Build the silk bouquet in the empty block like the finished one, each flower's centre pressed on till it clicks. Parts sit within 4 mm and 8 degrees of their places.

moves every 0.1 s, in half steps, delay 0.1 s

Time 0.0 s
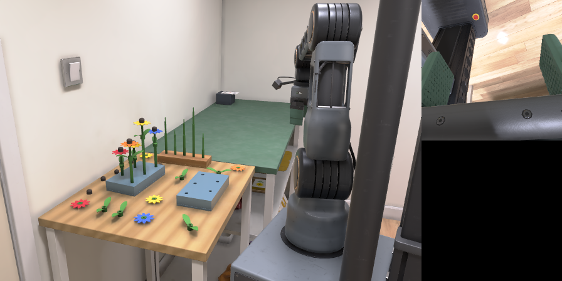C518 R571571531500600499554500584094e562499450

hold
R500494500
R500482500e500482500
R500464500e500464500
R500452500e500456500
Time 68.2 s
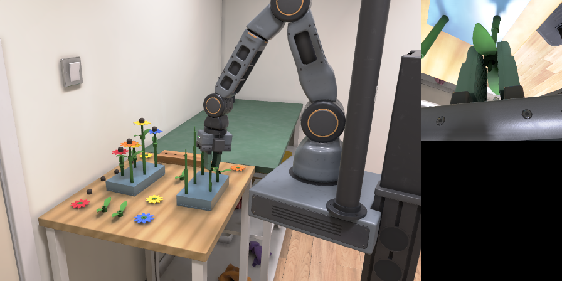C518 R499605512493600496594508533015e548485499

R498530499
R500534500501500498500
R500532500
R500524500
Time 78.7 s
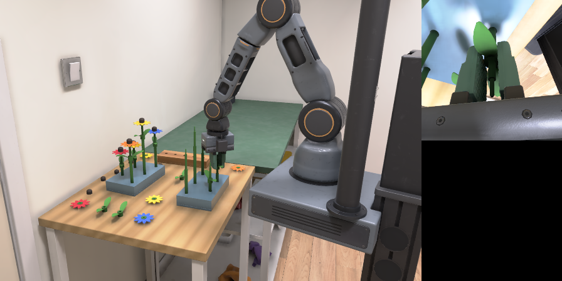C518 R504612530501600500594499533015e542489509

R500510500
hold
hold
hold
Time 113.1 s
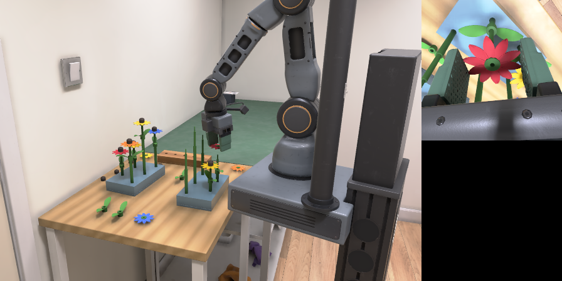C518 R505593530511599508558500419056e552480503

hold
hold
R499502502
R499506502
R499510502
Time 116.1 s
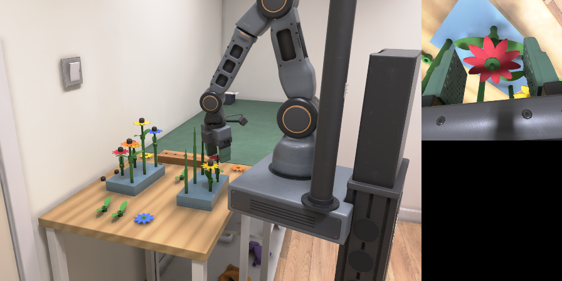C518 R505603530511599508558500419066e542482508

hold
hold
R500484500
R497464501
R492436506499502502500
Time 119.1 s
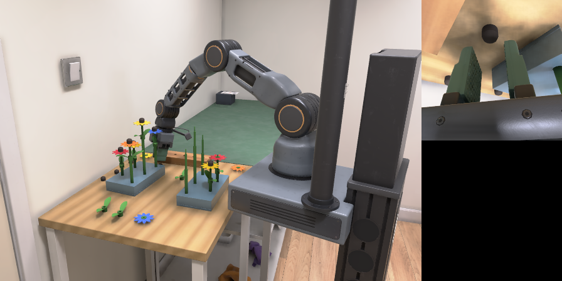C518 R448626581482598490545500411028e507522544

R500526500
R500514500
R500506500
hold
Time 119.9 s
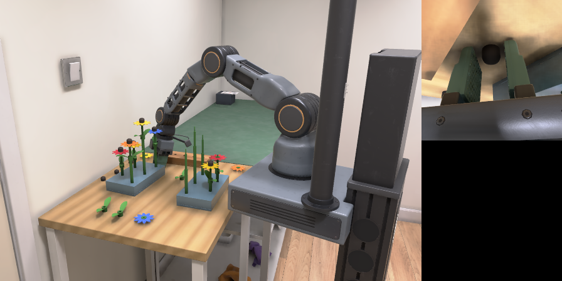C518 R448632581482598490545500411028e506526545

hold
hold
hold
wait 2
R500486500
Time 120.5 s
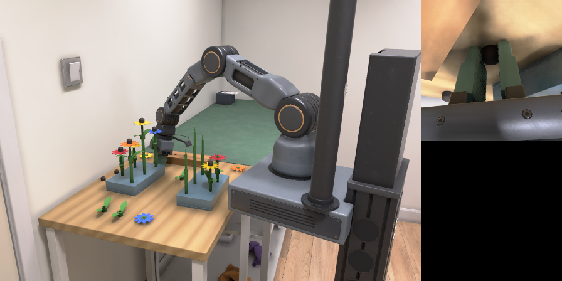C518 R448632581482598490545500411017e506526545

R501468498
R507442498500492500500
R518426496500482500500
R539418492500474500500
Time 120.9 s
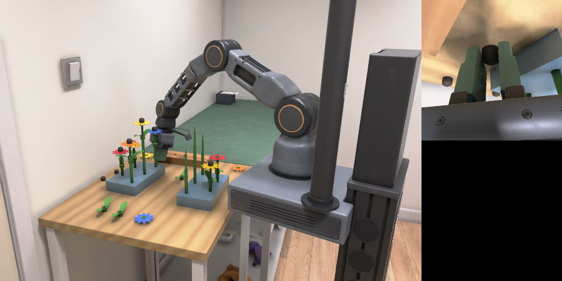C518 R449623581482598490549500413017e507522544

R560420487501468498500
R574430483499464497500
R584440478498460499500
R589450474498456499500
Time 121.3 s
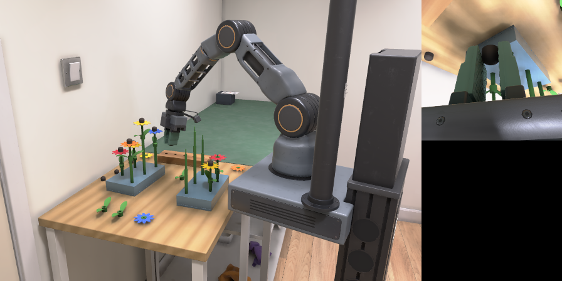C518 R462607578485598486569500427017e517507539

R589458469501454498500
R588464465501454498500
R588468460498454499500
R587472452498452499500
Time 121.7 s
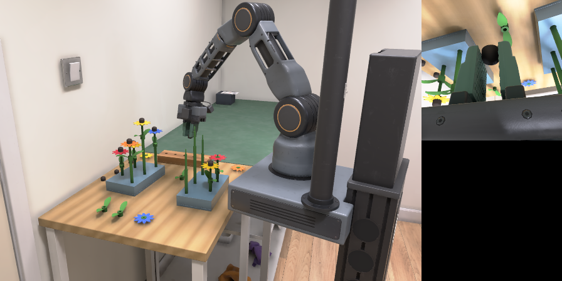C518 R481597571490598482589500454017e529495533

R582476441499452497500
R571482429499454497500
R560486417500456500500
R545492406500458500500
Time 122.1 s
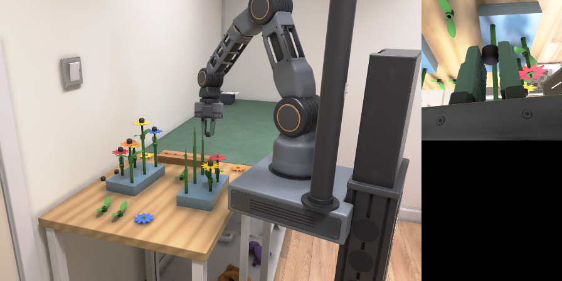C518 R498592558497598479599500487017e539487523

R530498400498460499500
R512506403499466497500
R502510410498474499500
R497510435498484499500
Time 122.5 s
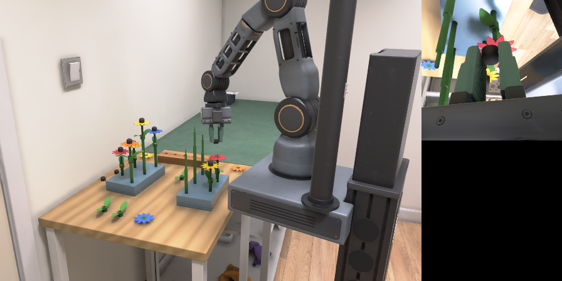C518 R503592537504598480599499514017e546482511

R498506463500490500500
R498504482
R499502491
hold
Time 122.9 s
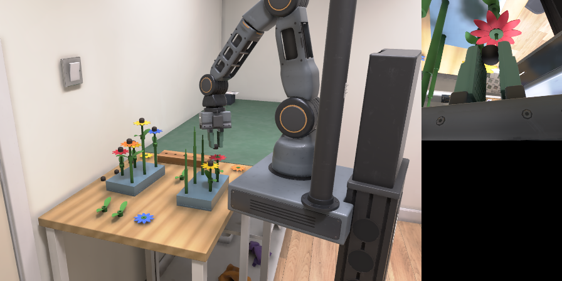C518 R502594529505598480598500521017e547481508

R498500499
hold
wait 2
R504504499
R507506498
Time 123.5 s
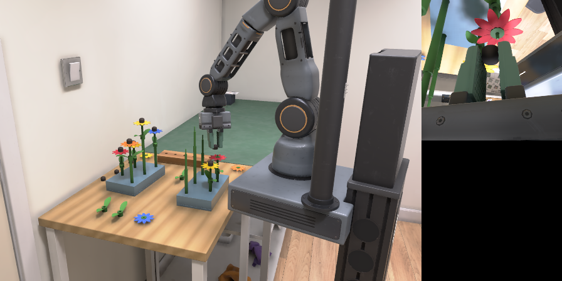C518 R502594529505598480598500520017e547481508

R510508497
R507508498
R504510499
R503510499
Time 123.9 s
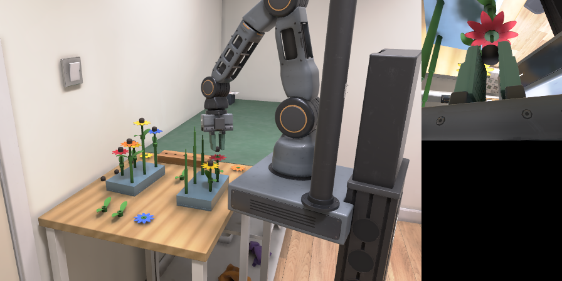C518 R504595529505598480598500520017e547481508

R503510499
R503512499
R500512500
R500510500
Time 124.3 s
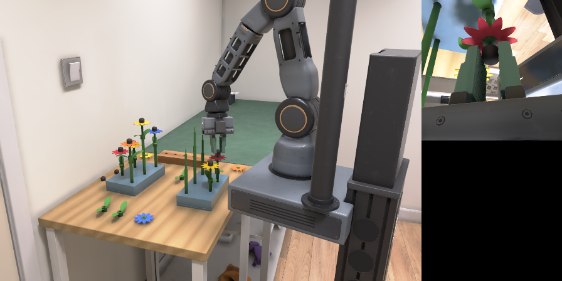C518 R505598528505598480598499520017e546482509

R500510500
hold
hold
R500500500
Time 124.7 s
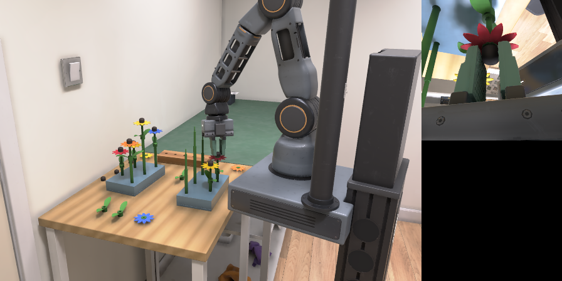C518 R504600528505598480598500520017e544482511

hold
hold
R499506502
R499510502
R500514500
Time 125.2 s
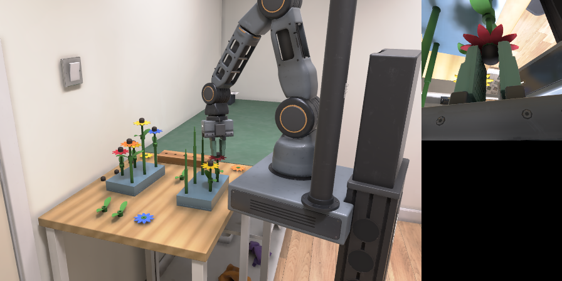C518 R504600529505598480598500520017e544482511

R501518498
R501520498498498499500
hold
hold
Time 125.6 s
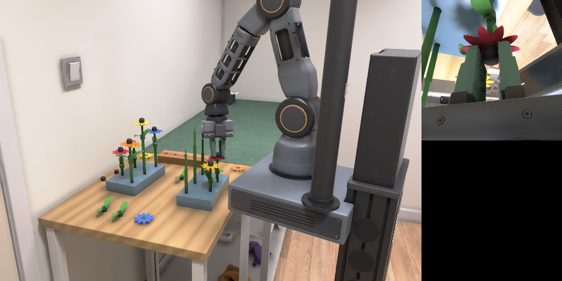C518 R504601529504598479598500521017e543483511

hold
R503510497
R503502497
R501500498
R501498498500500500510
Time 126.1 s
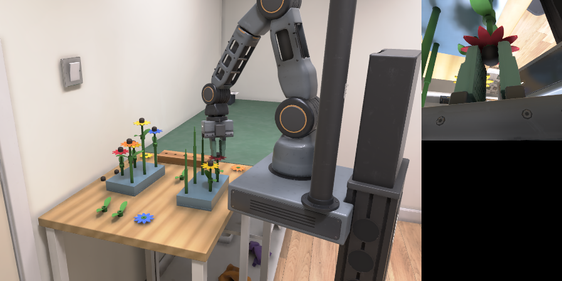C518 R504600529505598479598500521017e543483511

hold
hold
hold
hold
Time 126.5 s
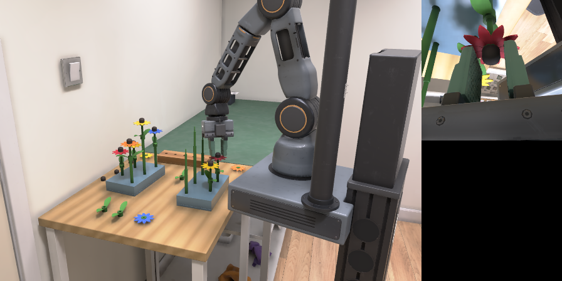C518 R504600528505598479598500521027e543482511

hold
R500484500
R499466497500502500500
R495448479502504501500
R487440453502506501496
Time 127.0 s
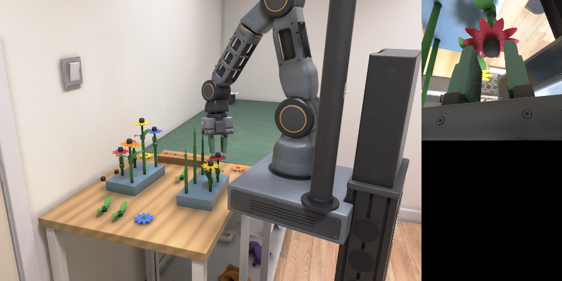C518 R504597528504598479598500521027e546482509

R474456423504508499500
R458478401506510500500
R443502396506512500500
R432520398506514502500
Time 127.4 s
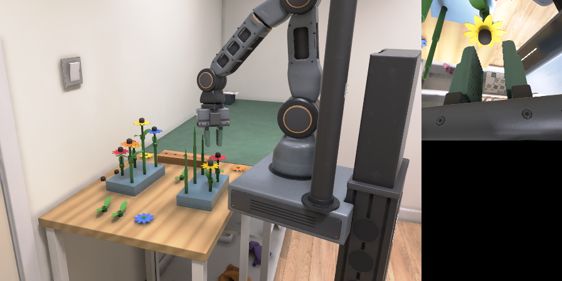C518 R499587513503599483599499515023e555480501

R421534409506516502500
R412542423506516502500
R403550439506516500500
R397554454508516501500
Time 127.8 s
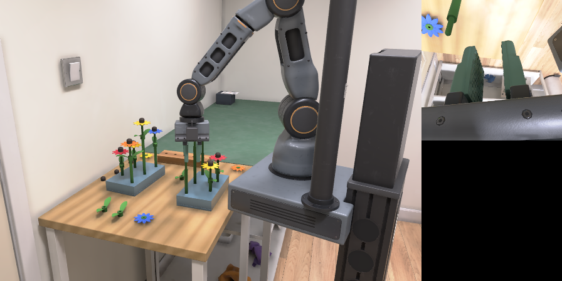C518 R482593494501599489600499504023e540482499

R392558469508516501500
R388560480506516502500
R388562493506516500500
R391562503506514500500
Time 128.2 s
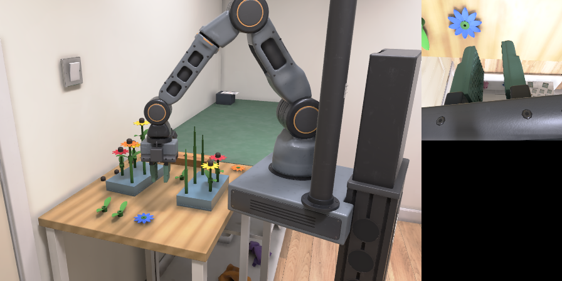C518 R460605486501600495600499492023e517493495

R396562508506512500500
R405556512506508502500
R430544512504506501500
R457530508
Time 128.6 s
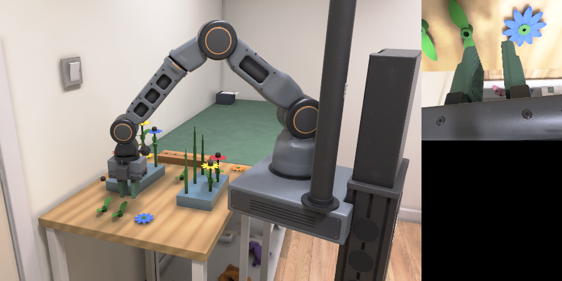C518 R438617487501600499599499483023e500509493

R479514505
R495506502
hold
hold
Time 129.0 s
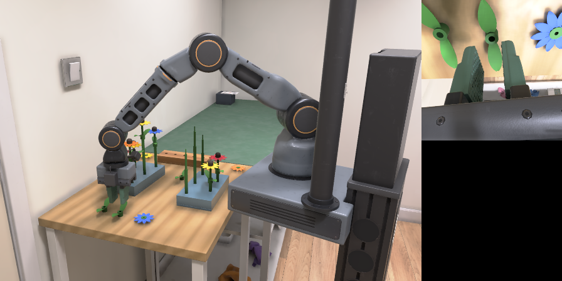C518 R432621488501600500598499482023e495515493

R498518499
R498534499500502500500
R500542500
R500538500
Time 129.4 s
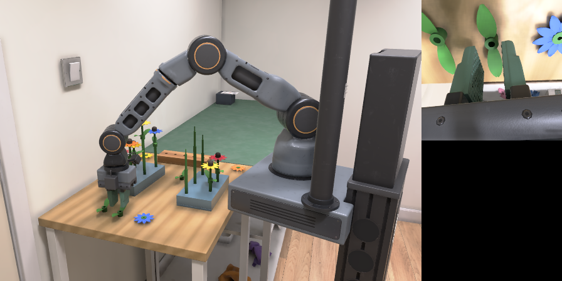C518 R432625488501600500598499482023e494517493

R500526500
R500514500
R502508501
hold
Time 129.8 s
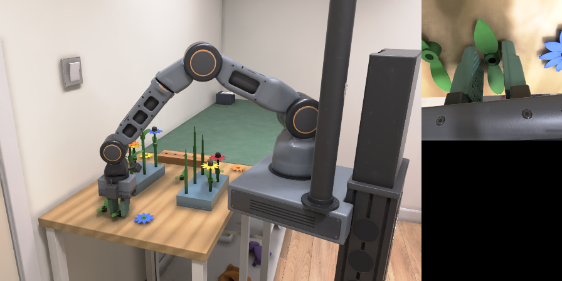C518 R432631488501600500598499481023e492521493

R500500500
R500498500500500500492
hold
hold
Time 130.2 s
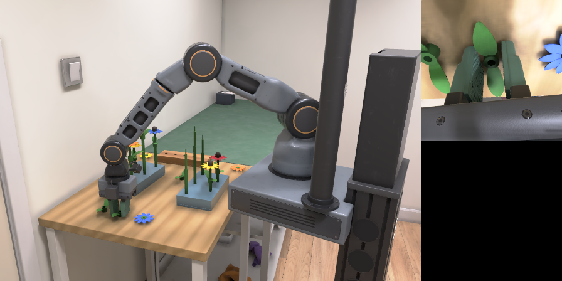C518 R432631488501600500598499481023e492521493

R500500500
hold
hold
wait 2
R499486502
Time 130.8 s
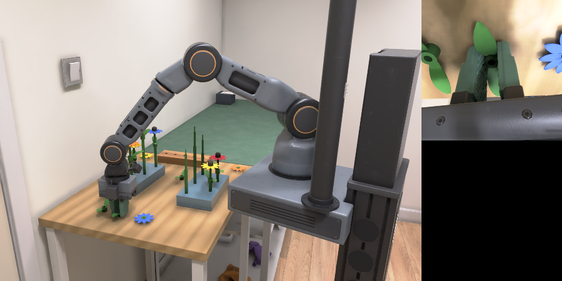C518 R432631488501600500598499481015e492521493

R503470503
R516450510500496500500
R530434517500492500500
R548420527500486500500
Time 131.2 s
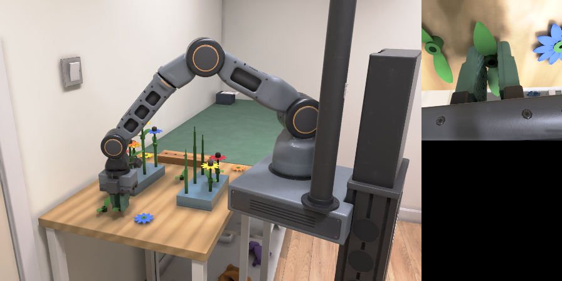C518 R433625489501600500598499482015e495517494

R561416532500480500500
R570418530500476500500
R576420531500476500500
R583426531501474498500
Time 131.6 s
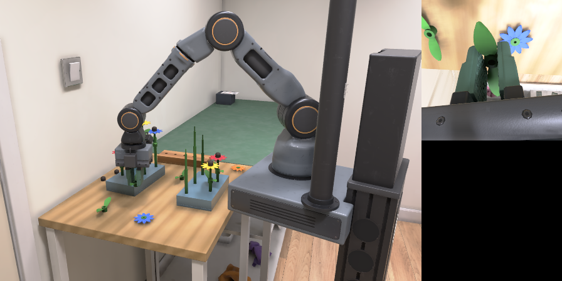C518 R445608495500600500600500496015e508500497

R585430529501474498500
R587432530501474498500
R587434530501476498500
R583440531501480498500
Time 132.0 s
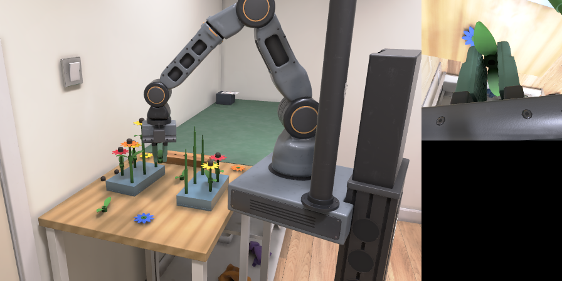C518 R463592502500600500599500515015e528487500

R573444527501484498500
R552458522501488498500
R529476514
R513490506
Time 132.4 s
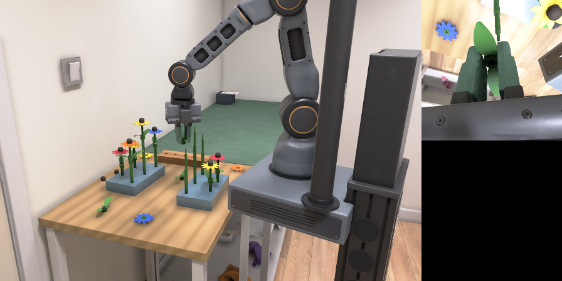C518 R479580507500600500596500527015e547481501

R506494502
hold
hold
hold
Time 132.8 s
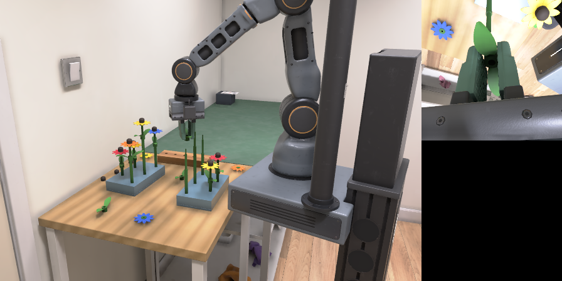C518 R480579508501600500596499528015e550480500

R499500502
R499502502
R498506499499500502500
R498510499499500504500
R498512499499500504500
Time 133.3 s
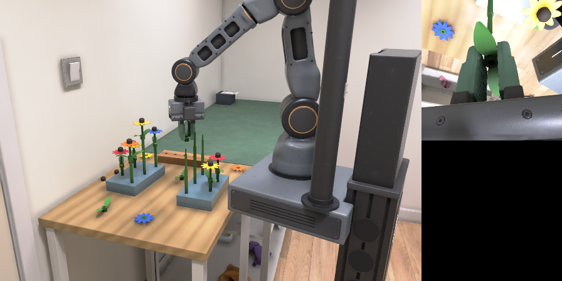C518 R480580508500600500596500528015e549480501

R498512499499500504500
R498512499499500504500
R500510500498500506500
R500510500497500508500
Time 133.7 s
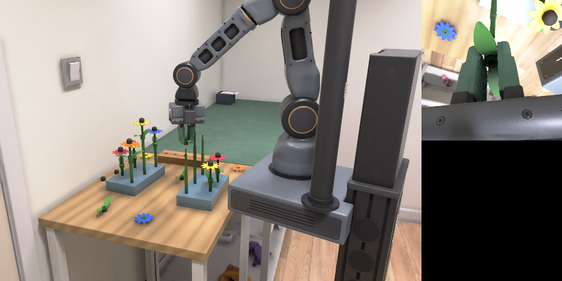C518 R480582508497600499596503527015e548481501

R500510500497500508500
R500512500498498506500
R498512499498498506500
R498512499
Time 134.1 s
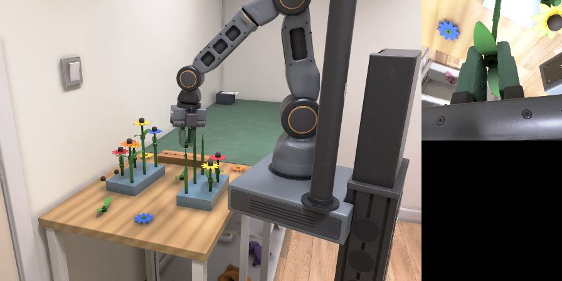C518 R479585508492600497596509528015e549481501

R500510500
R500510500
R500512500
R500512500
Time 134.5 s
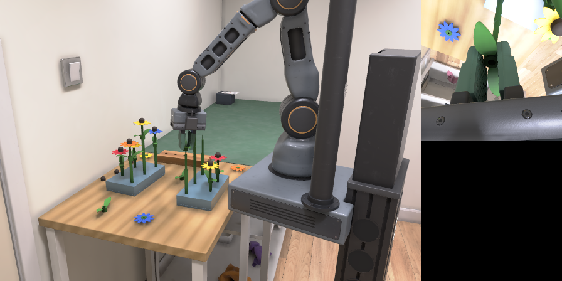C518 R479587508491600497595510528015e547481501

R502508501
R506506502
R508506503499500504500
R504508501497500509500
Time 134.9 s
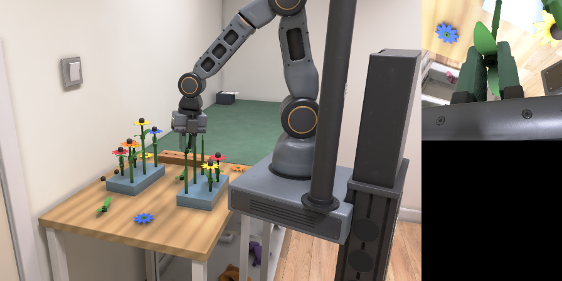C518 R480589508490599497595510528015e546481501

R502510501495500513500
R502508501497500514500
R502504501499500510500
hold
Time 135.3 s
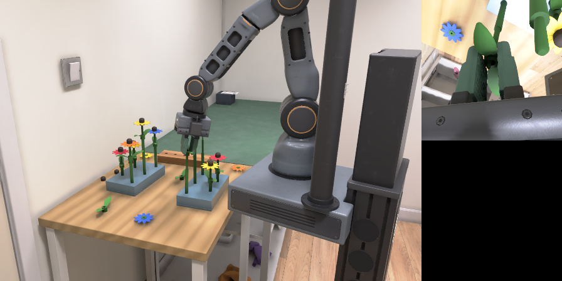C518 R481591508481598494594519528015e548481501

hold
R498502499501500498500
R496504499502500488500
R496506501505502479500
